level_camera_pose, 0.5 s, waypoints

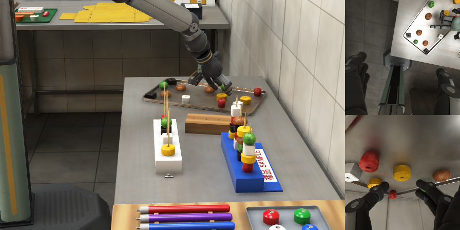R 176 669 1929, 42 84 34, -63 0 78, 51, tips 0 -35 145, 23 106 126, 0 34 147, -23 33 146. L -41 313 2144, 0 100 0, 19 0 -98, 126, tips 0 76 145, 23 -74 147, 0 -74 147, -23 -74 147. Base. Camera 717, 0 37 93, 100 0 0
R544667732542584534437500578051t500500500i500500500m500500500r500500500 L490578786500600500519500402126t500500500i500500500m500500500r500500500 B500500500

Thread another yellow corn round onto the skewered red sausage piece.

R544673732542584534437500578051r500501501
